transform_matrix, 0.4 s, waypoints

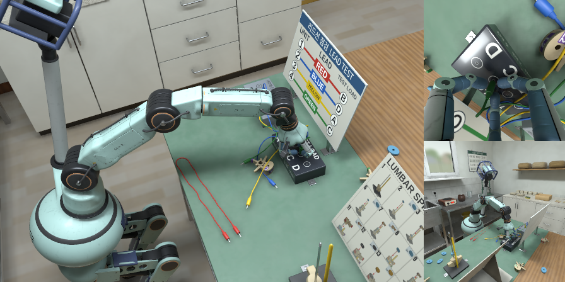R 679 -187 65, 26 -3 -96, -31 94 -11, 20, tips 0 -21 132, 13 7 137, -15 10 132. Base. Camera 178 -1123 1322, 15 65 -74, 94 -32 -10
matrix: -0.913 -0.314 0.261 0.679 -0.333 0.943 -0.029 -0.187 -0.237 -0.113 -0.965 0.065; gripper: 0.020; thumb: 0.000 -0.021 0.132; index: 0.013 0.007 0.137; middle: -0.015 0.010 0.132
base: 0.000 0.000 0.000

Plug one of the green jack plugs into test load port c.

matrix: -0.920 -0.317 0.230 0.681 -0.332 0.943 -0.028 -0.187 -0.208 -0.102 -0.973 0.066; gripper: 0.019; thumb: 0.000 -0.017 0.132; index: 0.015 0.009 0.133; middle: -0.015 0.009 0.132
